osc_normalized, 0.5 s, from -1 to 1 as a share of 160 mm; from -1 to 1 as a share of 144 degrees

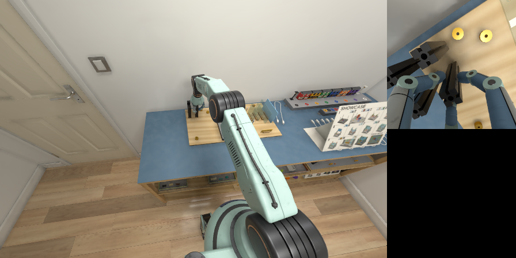R 719 89 92, 13 1 -99, -86 -49 -12, 21, tips 0 -20 146, 15 10 145, -15 9 145. Base. Head -7 53. Camera 42 200 764, 60 -8 -80, -13 -99 0

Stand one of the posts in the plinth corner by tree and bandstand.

[0.001, 0.000, 0.135, 0.000, 0.000, 0.000, 0.91, 0.000, 0.000, 0.000, 0.000, 0.000, 0.000, 0.000, 0.000, 0.000, 0.000, 0.000, 0.000, 0.000, 0.000]
